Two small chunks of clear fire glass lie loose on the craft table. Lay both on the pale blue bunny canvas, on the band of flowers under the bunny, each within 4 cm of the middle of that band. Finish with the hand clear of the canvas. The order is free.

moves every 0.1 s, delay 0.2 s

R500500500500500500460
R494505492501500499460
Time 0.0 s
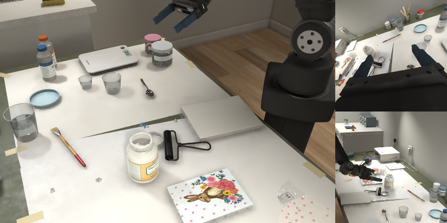C538 R496597487426540446446512583110

R485512479503499497460
R478518467504499495460
R474520461505499495460
R471522459506499495460
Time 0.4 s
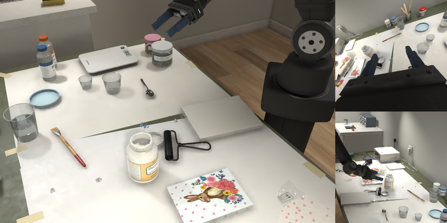C538 R491602479428545447446511583070

R471522459506499494500
R472522458506499494500
R472522458506499494500
R471521459505499494500
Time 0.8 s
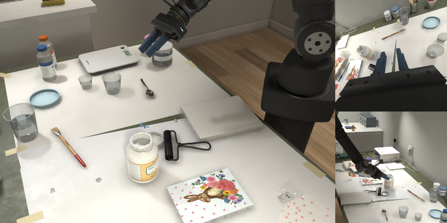C538 R477613458434557451445508583030

R471521459505499495500
R472522459506499495500
R472522459506499494500
R472521459505499494500
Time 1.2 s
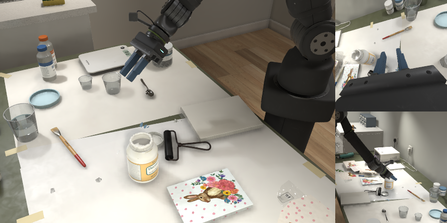C538 R466621442439566455445506583030

R472521459505499495500
R471522459506498495500
R472521461506498494500
R472521460505499494500
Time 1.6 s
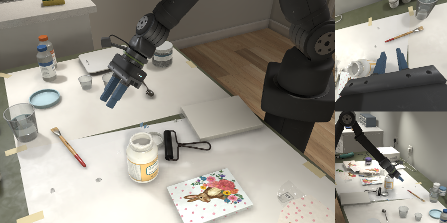C538 R453631425446574459443504582030

R474521462505500495500
R473522461505499495500
R472522460505499495500
R473523461506499494500
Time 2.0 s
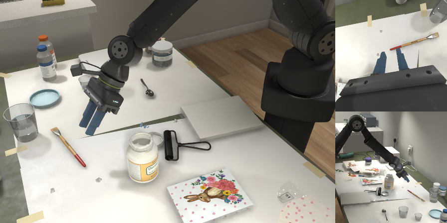C538 R440641405455582465442502581030

R473524460506499494500
R475521464505499495500
R479518470504500496500
R486512481502500498500
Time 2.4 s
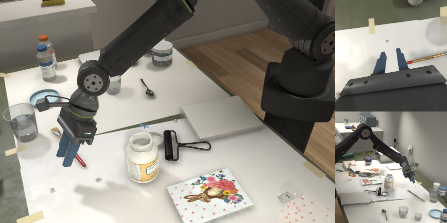C538 R428651389463588472441500580030

R495505492
hold
R500499500500500500500
hold
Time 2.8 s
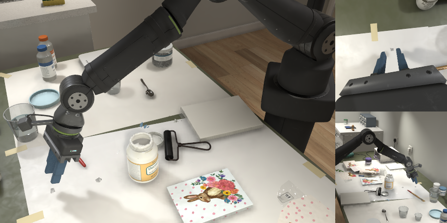C538 R426653385464589473441500580030

hold
R496508497500501500500
R490521493500503500500
R491526493
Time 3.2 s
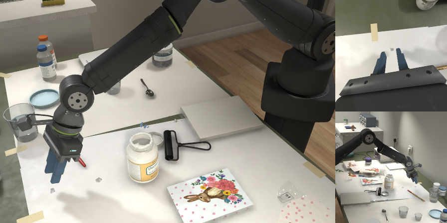C538 R425654385464589473441500581030

R496519497
R499511500
R500507501
hold
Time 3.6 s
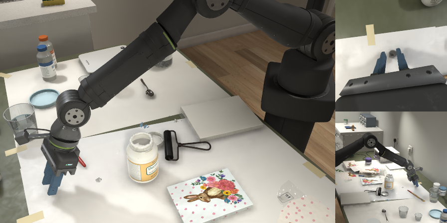C538 R423663383463589474443500582030

hold
R500500500500500500470
hold
hold
hold
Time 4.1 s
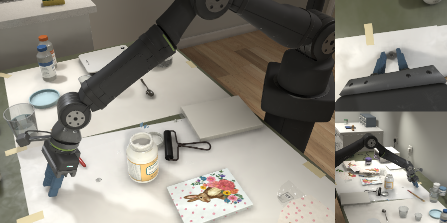C538 R423663383463589474443500582027

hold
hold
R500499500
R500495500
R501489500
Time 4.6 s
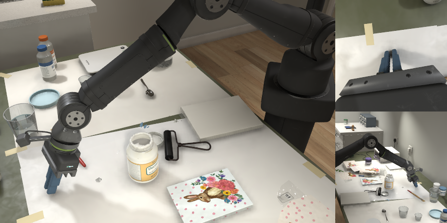C538 R423663383463589474443500582009

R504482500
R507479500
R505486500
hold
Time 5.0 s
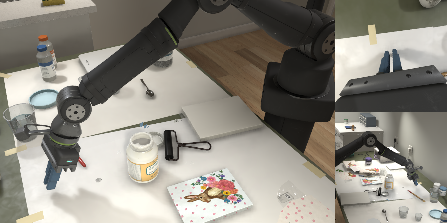C538 R424656383463589474443500582010

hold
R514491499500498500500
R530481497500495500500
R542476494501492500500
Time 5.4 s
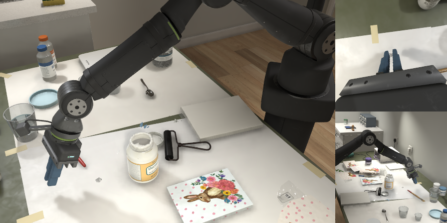C538 R427654383464589474442500581011

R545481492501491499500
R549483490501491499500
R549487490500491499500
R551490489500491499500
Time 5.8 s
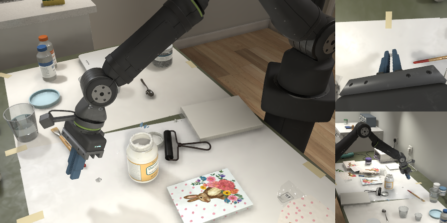C538 R446645380467590470433499574009

R551493491501491499500
R551496491501490499500
R551498493500490499500
R552500495500490499500
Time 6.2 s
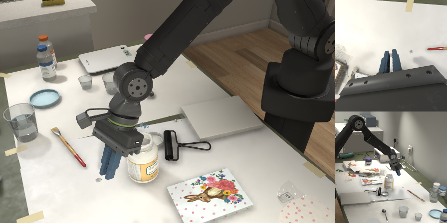C538 R468642376472590467423499564009

R551501496501491499500
R552504498501490499500
R551506501500490499500
R551507504500491499500
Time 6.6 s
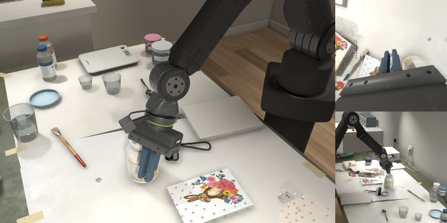C538 R493643374478590463413499550009

R549509506501491500500
R550512508501490500500
R549514511500490499500
R545516514500492499500
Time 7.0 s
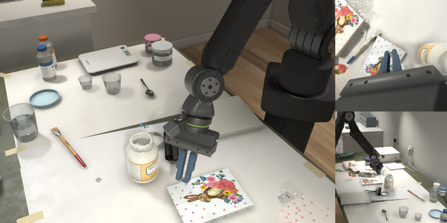C538 R513646376483591462408499539009

R541518515501492499500
R532519514501494499500
R524519512500495499500
R514516508500497500500
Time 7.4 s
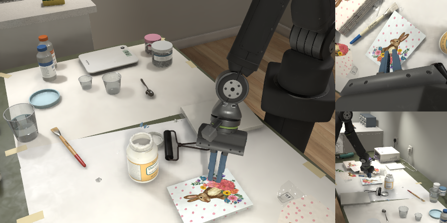C538 R530654382488591461404500529009

R506513504
R502508501
R500505500
R500503500
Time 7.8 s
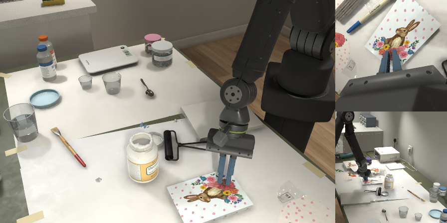C538 R534660385489591461403500526009

hold
hold
hold
R500500500500500500514
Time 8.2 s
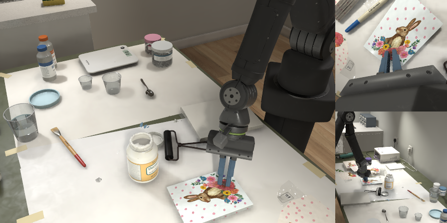C538 R534660385489591461403500526009

hold
hold
hold
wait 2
R499498499
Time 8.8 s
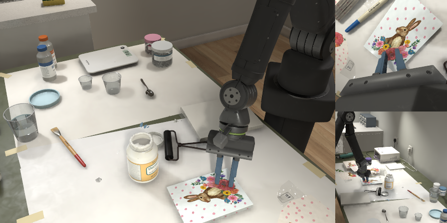C538 R534660385489591460403500526023

R499494499
R496488498500499500507
R491481495
R482473491500499500500
R474467488
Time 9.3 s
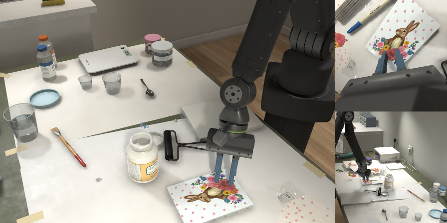C538 R533656384489591460403500525023

R466464489500499500500
R461464491500498500500
R457465494500497500500
R455468497499497500500
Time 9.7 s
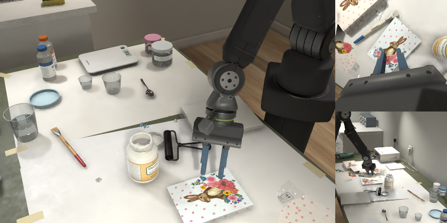C538 R520642379490591460403500524030

R452472500499498500500
R450476503500498500500
R449483508500497500500
R447490512499497501500
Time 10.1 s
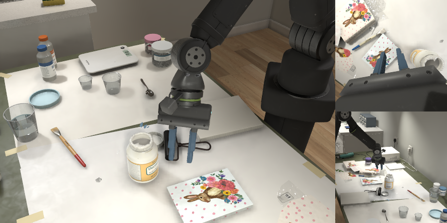C538 R500628378492591459402500520030

R449499515499497501500
R449508518500497500500
R453519518500498500500
R457529517500498501500
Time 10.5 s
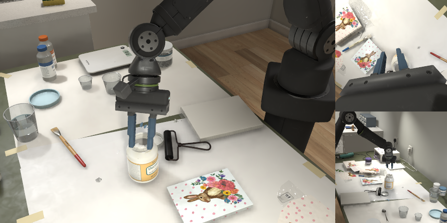C538 R477625384494591458401500515030

R462537515500498501500
R469543512499498500500
R475543509
R481539506500499501500
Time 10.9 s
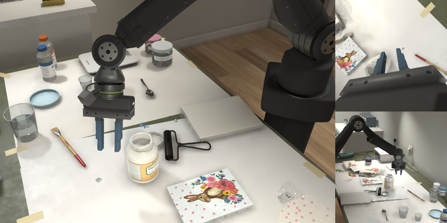C538 R460639391495591458401500512030

R489527502
R495513500
R499502500
hold
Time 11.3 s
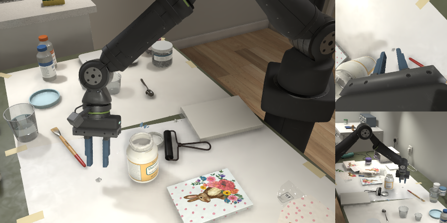C538 R453653393496590457401500510030

hold
R500512495
R499524490
R500524492
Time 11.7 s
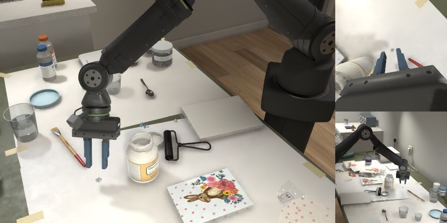C538 R453655393495590457401500510030

R500515497
R500509500
R500504500
hold
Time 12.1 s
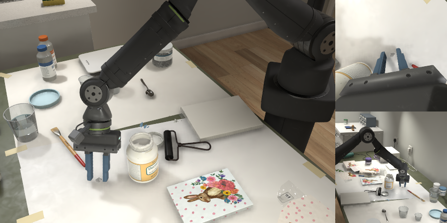C538 R453663390495590457401500510030

R500501500
R500500500500500499470
hold
R500500501500500500500
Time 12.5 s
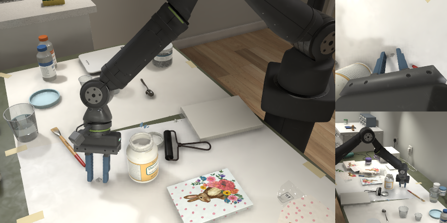C538 R453663390496590457401500510030

hold
hold
hold
hold
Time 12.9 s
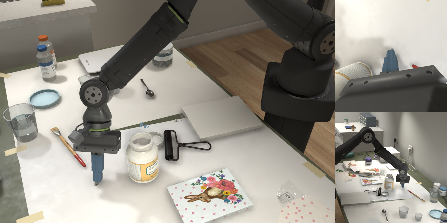C538 R453663391496590457401500510000

R500495500
R500490500
R500483500
R500479500
R500485500
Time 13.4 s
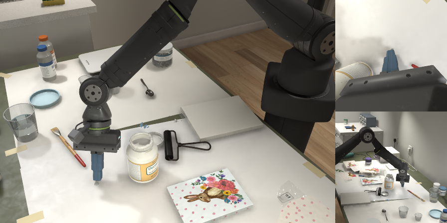C538 R453660391496590457401500510000

hold
hold
hold
R499503498500500500530
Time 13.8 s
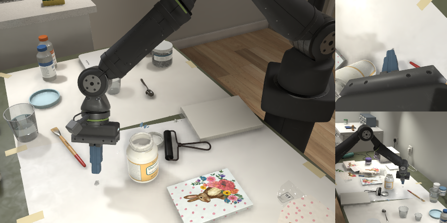C538 R453655391496590457401500510000

R499507496
R499508496
R498508496499499500500
R498508496
R499509497
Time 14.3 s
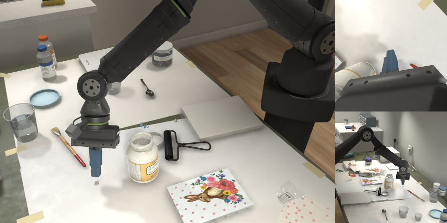C538 R452658389496590457400500510006

R499509498
R500511499
R500509500
R500506500
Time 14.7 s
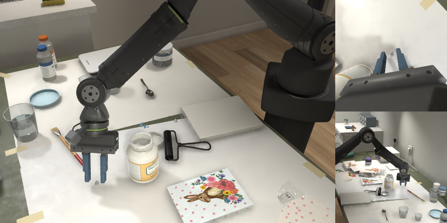C538 R452662388496590457400500509030

hold
hold
R500500500500500500470
hold
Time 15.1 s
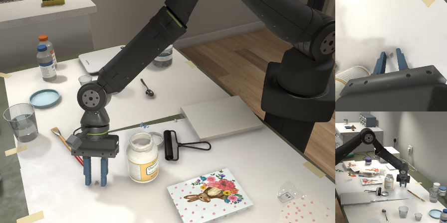C538 R452664388496590457400500509030

hold
hold
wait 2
R500499500
R500495500
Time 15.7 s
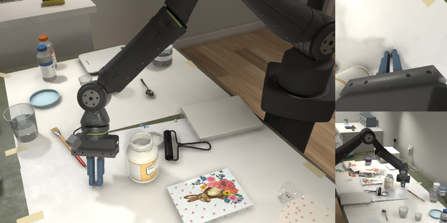C538 R452664388496590457400500509010

R500490500
R500483500
R500479500
R500485500
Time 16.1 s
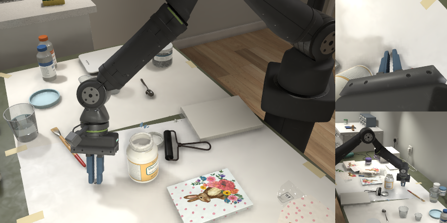C538 R452660388496590457400500509010

hold
R500500500
hold
R501497500
R507484499
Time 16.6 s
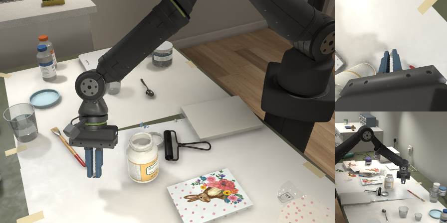C538 R452656388496590457400500509010

R515469498
R522459497501500500500
R527459496501501500500
R533462495501501500500
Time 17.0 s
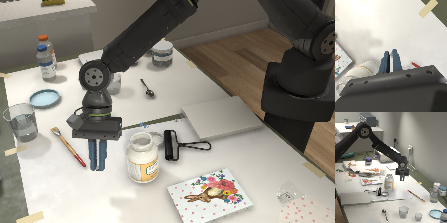C538 R457644387496590457400500510010

R539465494
R543473494501501499500
R546481494501502499500
R549490493
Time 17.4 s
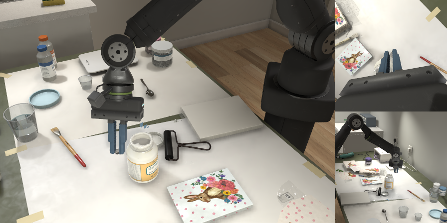C538 R476629385495591458401500512010

R550497493501501500500
R550506493501502500500
R550512493
R549518494501501499500
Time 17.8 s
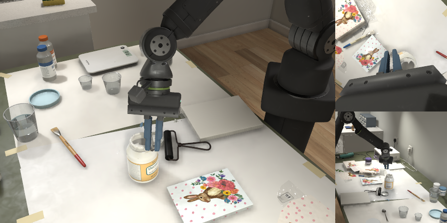C538 R495628382494591459401499514010

R547522494501501499500
R544525494
R542528494500501500500
R541532495501502500500
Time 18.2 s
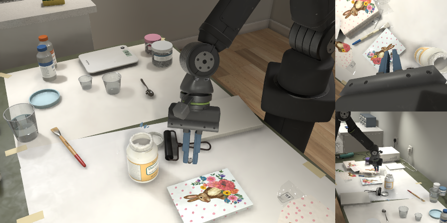C538 R516637379493592460401500516010

R539534495
R533534496500501499500
R527533496
R517526498500501500500
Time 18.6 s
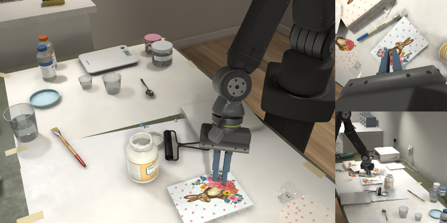C538 R532651377493592462402500518010

R509519499
R503510500500500500500
R501506500
hold
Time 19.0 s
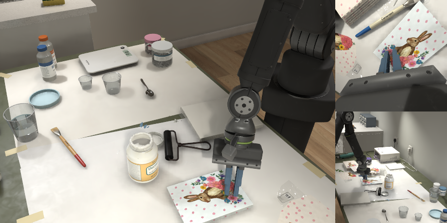C538 R537660376492592462402500519010

hold
R500500499500500500513
hold
hold
hold
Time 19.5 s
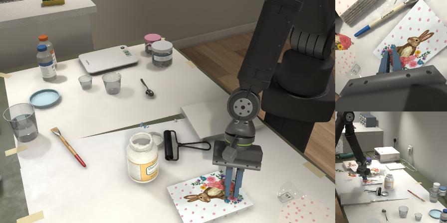C538 R538661376492592462402499519010

hold
hold
R500499500
R500492500
R500481501500500500517
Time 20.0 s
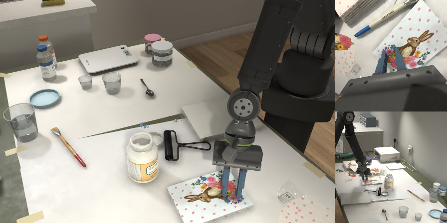C538 R538661376492592462402500519023

R501466506
R502456512500500500527
R503452519
R504455523
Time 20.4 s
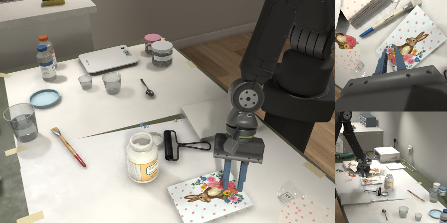C538 R538650378492592462402499518025

R504462522
R503472517
R502486509
R501496503
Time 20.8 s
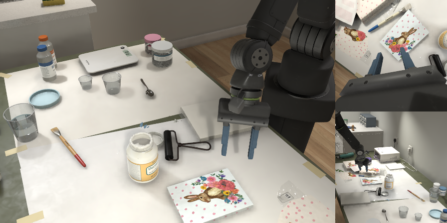C538 R540631388492592461402499519050

hold
hold
hold
hold
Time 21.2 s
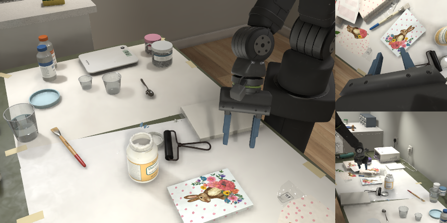C538 R540629389492592462402500519050

hold
hold
hold
hold
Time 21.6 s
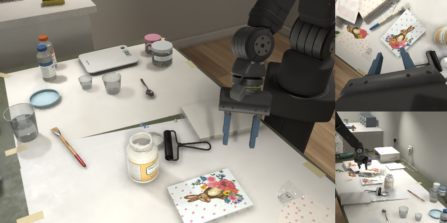C538 R540629388492592462402500518050

hold
hold
hold
hold
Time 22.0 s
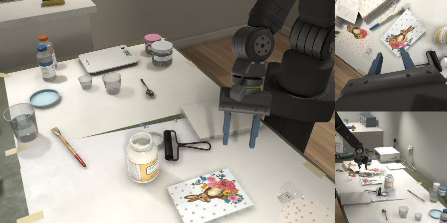C538 R540629388492592462402500518050

done
